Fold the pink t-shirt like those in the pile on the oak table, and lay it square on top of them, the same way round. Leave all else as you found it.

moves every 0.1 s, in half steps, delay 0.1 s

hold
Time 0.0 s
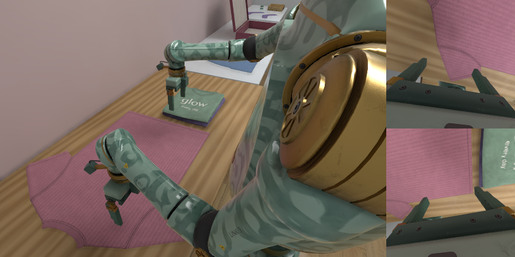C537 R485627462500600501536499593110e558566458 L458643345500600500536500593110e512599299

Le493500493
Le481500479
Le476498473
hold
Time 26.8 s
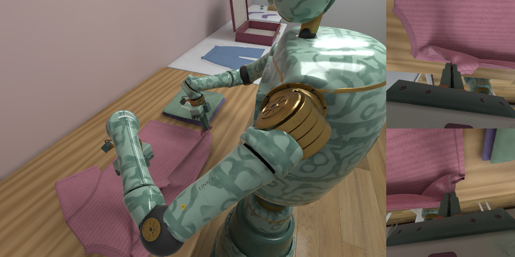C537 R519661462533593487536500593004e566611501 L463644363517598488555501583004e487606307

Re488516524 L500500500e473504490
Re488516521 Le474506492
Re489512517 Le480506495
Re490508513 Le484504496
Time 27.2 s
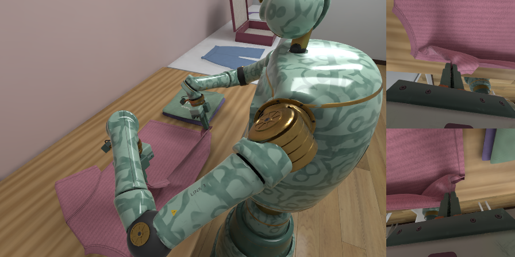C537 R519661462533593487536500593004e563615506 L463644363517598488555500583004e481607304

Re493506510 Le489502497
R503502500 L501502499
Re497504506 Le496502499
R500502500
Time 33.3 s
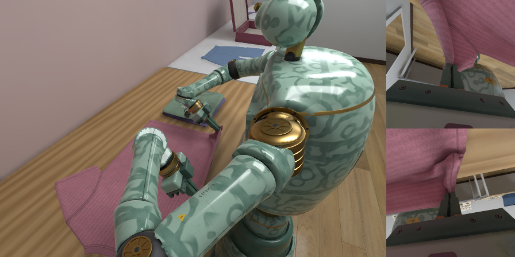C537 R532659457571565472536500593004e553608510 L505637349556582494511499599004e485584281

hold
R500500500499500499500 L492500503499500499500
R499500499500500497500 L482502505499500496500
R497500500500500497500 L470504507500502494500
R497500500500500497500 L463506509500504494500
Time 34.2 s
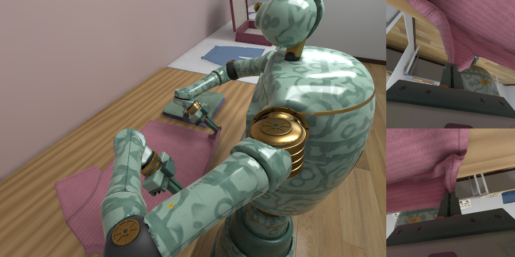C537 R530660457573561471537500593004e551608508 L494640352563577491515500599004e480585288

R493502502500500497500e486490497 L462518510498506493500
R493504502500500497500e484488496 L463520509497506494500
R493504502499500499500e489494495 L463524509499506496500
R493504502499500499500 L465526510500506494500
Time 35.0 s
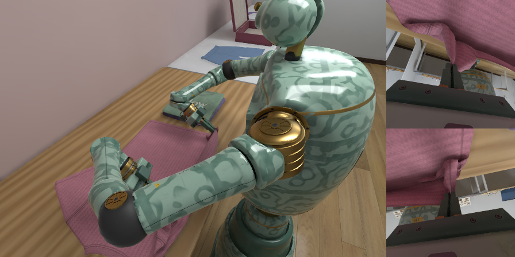C537 R527662458576558470537500593004e547607506 L478650357570570483524501597004e472591304

R492508503500500497500 L473532507500508497500
R490506502500500497500e483494492 L476530507499508496500
R493506502e479480496 L480526506499508499500
R494506503e479474499 L486520506500506500500
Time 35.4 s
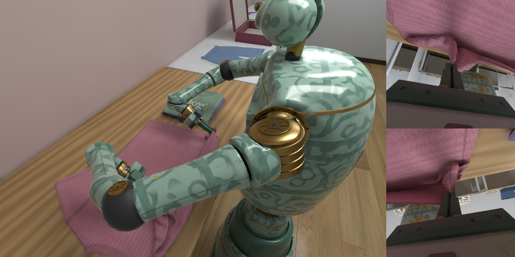C537 R525663458577556470537500593004e544607504 L472657358571567478529500596004e470594313

R497502503500500500500e484482499 L494510503500502500500
hold
hold
hold
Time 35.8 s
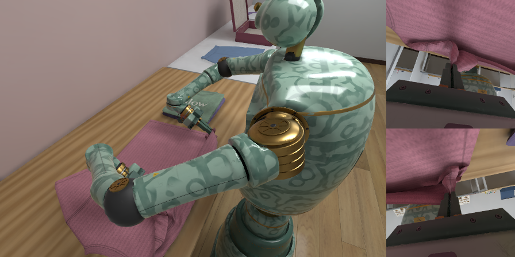C537 R524664459577556470536500593004e541603504 L470659359571567477531500595004e469596316

hold
hold
R501498499
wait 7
R499500501 L492502503500504500500
R494502503501500501500 L482504507500506500500
R492506506501498504500 L478508512501508501500
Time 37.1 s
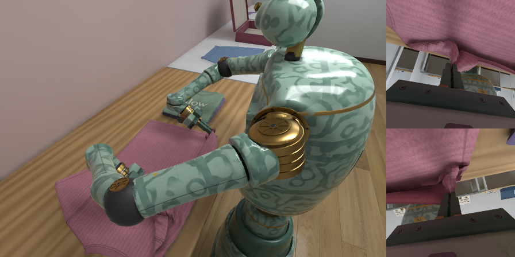C537 R524664459577556470537500593004e541603504 L469660359570567476532500595004e469596317

R489508506501498504500 L475510512500510503500
R489508506501500504500 L472512512500512503500
R489508509503500506500 L470512513501512504500
R489510509503500506500 L473514513501512504500
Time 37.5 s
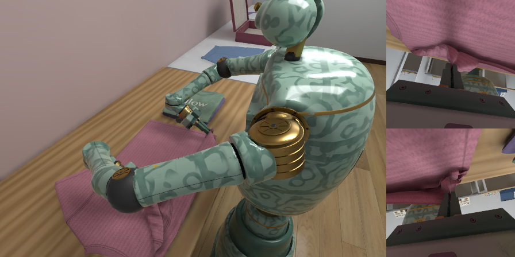C537 R522666460576558471536500593004e540604503 L464662362568567472538500592004e468597325

R489510506501500504500 L473514513501512504500
R489510506501500504500 L472516512503512506500
R489510506501500504500 L472518512503514506500
R490510504501500504500 L476516510503512506500
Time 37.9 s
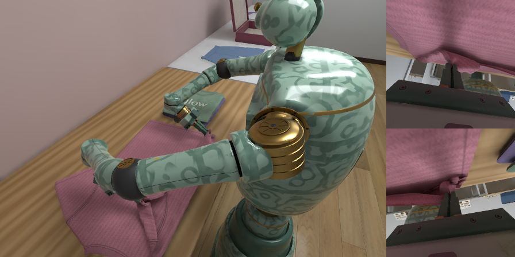C537 R519668462574561471536500593004e540604502 L457665364564570467546500589004e468599334

R493510504 L483512509501510504500
L492508503
L499502501501502501500
hold
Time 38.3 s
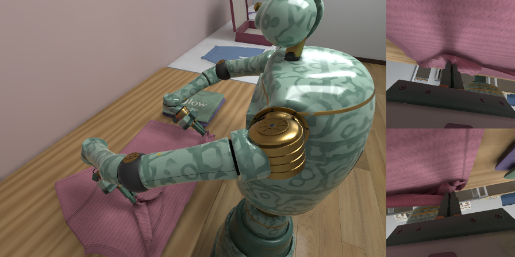C537 R517670463573562472536500593004e539605501 L453668366560571463552500585004e469602340

hold
hold
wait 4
R497504503501500501510 L496506501500504503510
R493508507501500504518 L490510502501508504518
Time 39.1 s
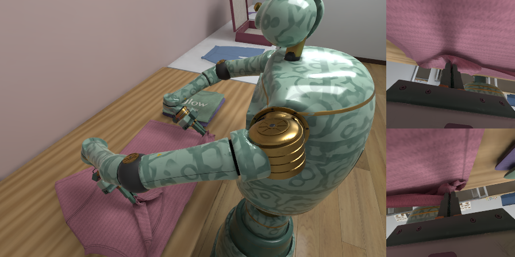C537 R517670463573562472536500593004e539605501 L453668366559572464552500585004e469602339

R490508513501500504500 L486510503503510506500e506514508
R490506519501500504522 L483506506506512508522
R490504524503500506500 L480504509507510510500
R490502527504500507503 L477500509507506510503
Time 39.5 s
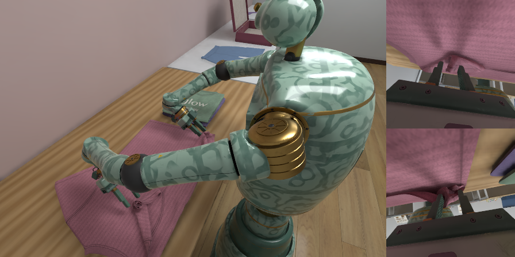C537 R515672466571565472536500593044e539606501 L450670367553576462559500581044e470604341

R483500523503500511500 L477496509509504511500
R476496516504500515500 L477494509509502514500
R473490513507500518500 L476488507510500515500
R472486512509500520503 L477484509512500514503
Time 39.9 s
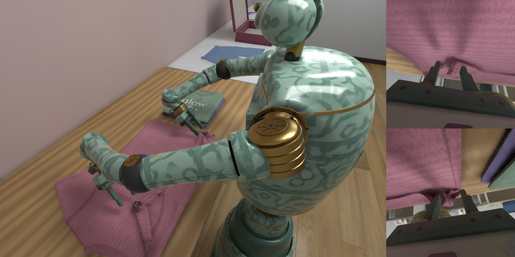C537 R512672470566571474536500593047e540605502 L445670369546582465561501579047e470603340

R473482510509500520500 L479482507510500513500
R475482512507500518500 L482482507510500513500
R476482510506500517500 L483482506510500513500
R477482509506500517500 L486482506510500513500
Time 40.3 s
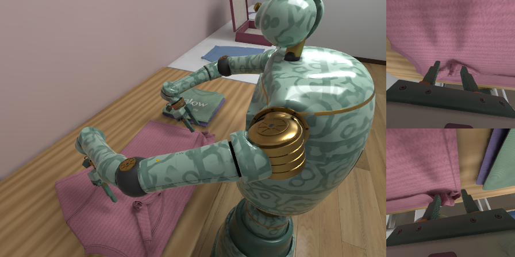C537 R505668473555581479536500593050e541602505 L440666371537588471561501580050e469601336

R479480507506500517500 L487482504510500513500
R479480507507500515500 L487482504509500511500
R479478507507500515500 L487480504509500511500
R479476507506500517500 L489480506510500513500
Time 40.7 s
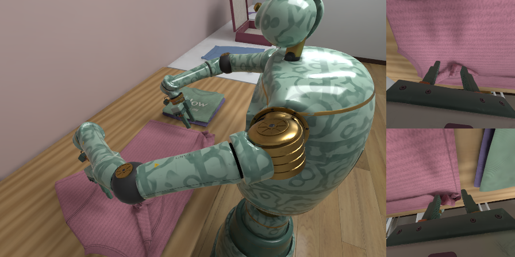C537 R500664475544588483536500593050e543599507 L437663372529593478561501580050e468600330

R480474506506500517500 L489480503510500513500
R482474505506500517500 L492478503509500511500
R483474503507500515500 L493480502509500511500
R486476503506500514500 L494482503507500510500
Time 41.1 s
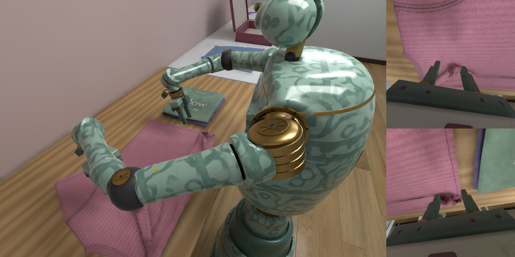C537 R496659476533594487536500593050e544596509 L435658373520597484561501579050e468598325

R490480502503500511500 L497484503507500507500
R493486502503500508500 L497488500506500506500
R496492501 L500494500
hold
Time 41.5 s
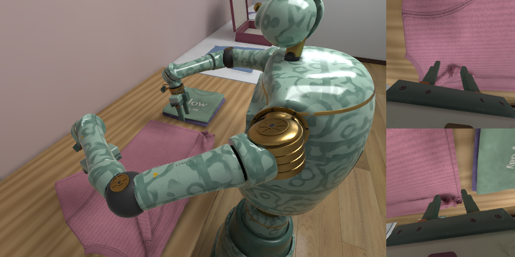C537 R493655477524597491536500593050e546594511 L433655373514598489561500579050e468597321

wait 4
L501498499
hold
hold
hold
R514500494501492504500 L518500495501500501500
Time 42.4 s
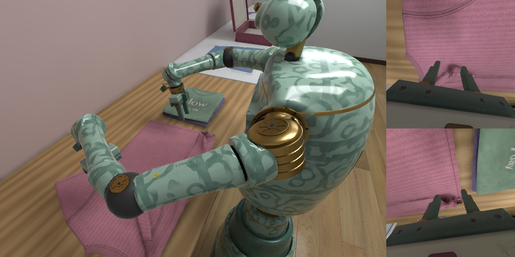C537 R493654477524597491536500593050e546594511 L434655373514598489561500579050e468597321

R527500490500484508500 L535500490503502506496
R538500484502476513500 L549500484504506507500
R546500481502470516497 L559504482507506507497
R548502482502468516500 L562508482507506507500
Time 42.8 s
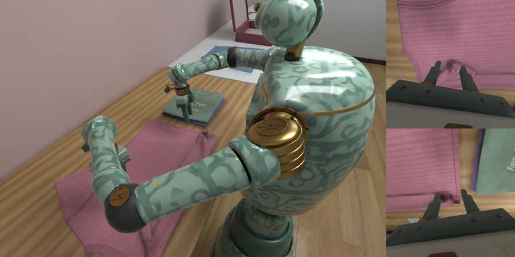C537 R499655474518598495523501597050e550595513 L442655371509599492563501578044e470598314

R546502481502466516500 L561508484507508507500
R544504481502466516500 L556510485507508507500e526516453
R541504481502466516497 L554512485507506507495
R539506482500466514500 L552516487506506506500
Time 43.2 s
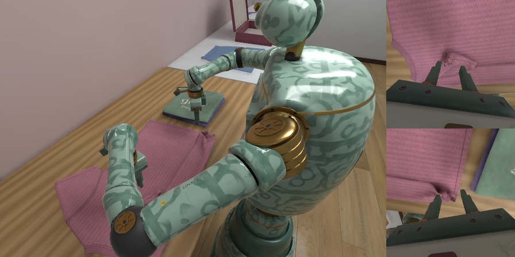C537 R509656470506600499497501600044e560596517 L454657368502600497567501574039e475600302

R539510482499466510497 L551520488504508504497
R541518484499464504500 L549532489504510501500
R538526484500464500500 L545544488501510499500
R525536488500472500500 L534554491500508500500
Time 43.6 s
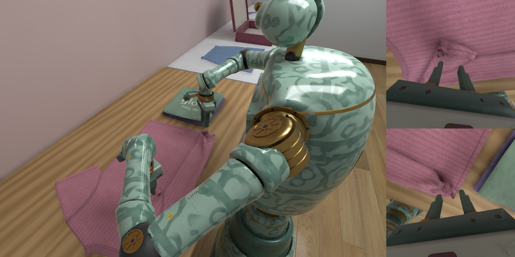C537 R518660466500600500467500594041e568600519 L466664365500600500572500569036e481604294

R514544494500484500500 L520558494500504500500
R507546498500492500500 L511554497
R503540500500498500500 L504544499
R501522499 L503526500
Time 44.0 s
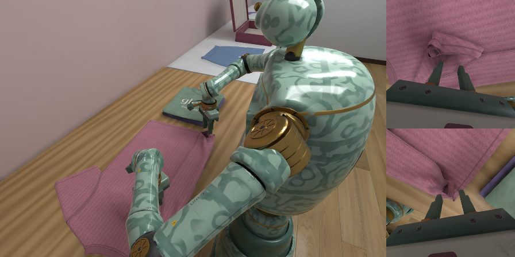C537 R520668465500600500460500591041e569604517 L469675364500600500573500568036e484609294

R501506499
hold
hold
hold
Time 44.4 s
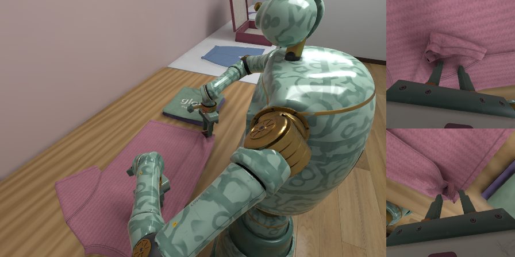C537 R520670465500600500460500592041e570605517 L469677364500600500573500568036e484610295

hold
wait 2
R500498500500500500496 L494500503
R500498500500500500489 L490500507500500500503
R499500501 L486502512
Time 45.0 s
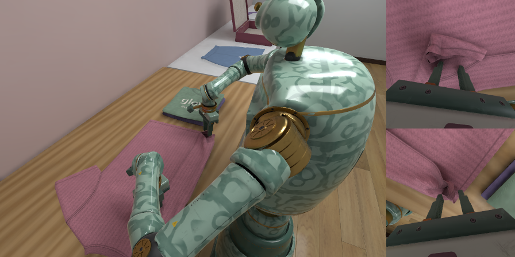C537 R520670465500600500460500592030e570605517 L468677364500600500573500568036e484610295

R499500501500500500492 L482502513500500500504
L479500516
R500498500500500500492 L476500516500502500507
L473500516
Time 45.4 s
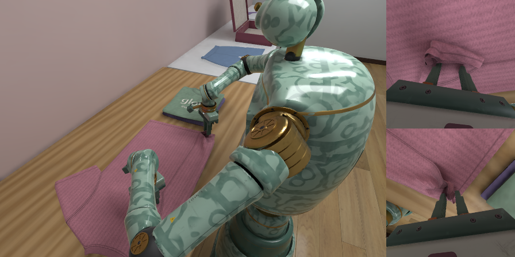C537 R520670465500600500460500592014e570605517 L464678368500600500573500568049e483611298

R500500500500500500493 L475500517501502501507
L475500517
R501500499500500500495 L475498517500502500506
L473498516
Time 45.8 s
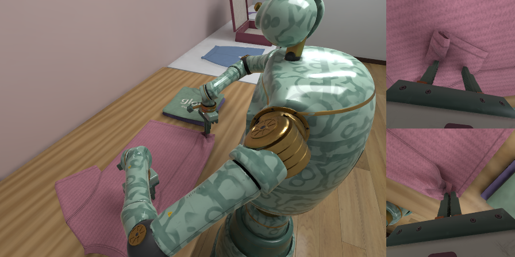C537 R520670465500600500460500592003e570605517 L458678371500600500574500567062e481612303

L473498516500502500505
L473500516
L472500517501502501506
L471498516
